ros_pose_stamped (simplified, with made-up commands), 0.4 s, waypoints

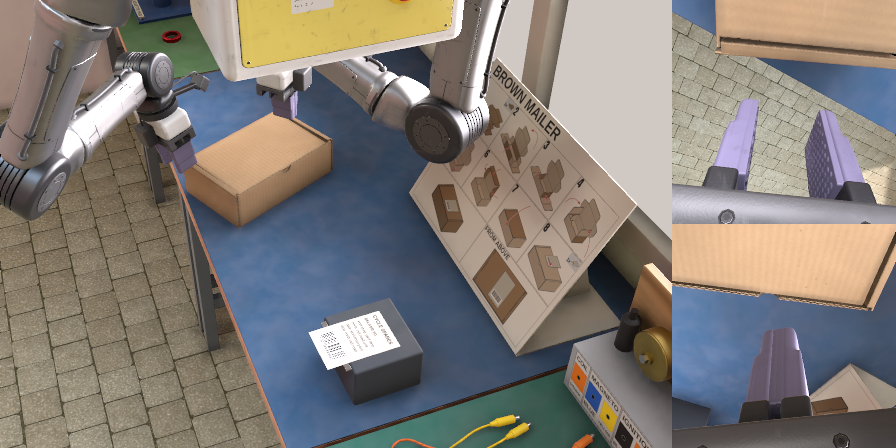R 307 -34 1047, 0 0 -100, 69 -73 0, 0. L 319 161 985, -6 -19 -98, -92 -36 13, 36. Base. Camera -942 333 1916, 71 -26 -66, -35 -94 0
right_pose: {position: {x: 0.3074, y: -0.0336, z: 1.0469}, orientation: {x: 0.929, y: 0.371, z: 0.001, w: 0.000}}
right_gripper: {position: 0.0000}
left_pose: {position: {x: 0.3190, y: 0.1607, z: 0.9848}, orientation: {x: 0.825, y: -0.555, z: 0.028, w: 0.098}}
left_gripper: {position: 0.0359}
base: {forward: 0.0000, left: 0.0000, turn_left: 0.000}

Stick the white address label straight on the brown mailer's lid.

right_pose: {position: {x: 0.3416, y: -0.0175, z: 1.0569}, orientation: {x: 0.886, y: 0.464, z: 0.000, w: 0.000}}
left_pose: {position: {x: 0.3130, y: 0.1544, z: 0.9775}, orientation: {x: 0.724, y: -0.654, z: 0.219, w: 0.008}}
